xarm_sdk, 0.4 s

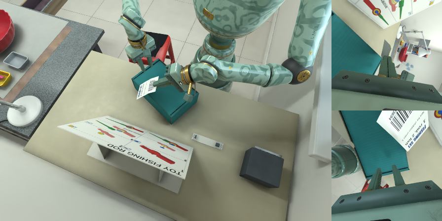R 447 -36 926, 0 18 -98, 100 4 1, 30. L 480 87 965, 63 -58 -52, 31 -42 85, 0. Base. Camera 670 422 1581, -22 -34 -92, -78 62 -4
right.set_servo_cartesian([446.6, -36.2, 926.0, 179.7, -10.1, 92.2])
right.set_gripper_position(233)
left.set_servo_cartesian([480.0, 87.0, 964.7, 121.2, -5.1, 44.2])
left.set_gripper_position(0)
base.move(0.0, 0.0, 0.0)

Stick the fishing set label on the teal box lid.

right.set_servo_cartesian([446.5, -36.4, 926.1, 179.7, -10.1, 92.2])
left.set_servo_cartesian([434.9, 86.5, 975.8, 125.4, -1.8, 13.1])
left.set_gripper_position(3)
